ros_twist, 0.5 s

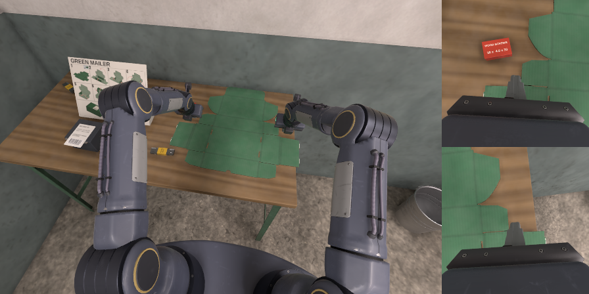R 714 -156 845, 40 -1 -91, -3 -100 0, 0. L 725 260 845, 50 -2 -87, -3 -100 0, 0. Base. Head 10 54. Camera 47 13 1581, 58 10 -81, 17 -98 0

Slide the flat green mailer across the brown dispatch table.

right_twist: {linear: {x: 0.000, y: -0.004, z: -0.065}, angular: {x: 0.00, y: 0.00, z: 0.00}}
right_gripper: {position: 0.000}
left_twist: {linear: {x: 0.000, y: -0.015, z: -0.067}, angular: {x: 0.00, y: 0.00, z: 0.00}}
left_gripper: {position: 0.000}
cmd_vel: {linear: {x: 0.000, y: 0.000}, angular: {z: 0.000}}
head: {pan: 0.00, tilt: 0.00}
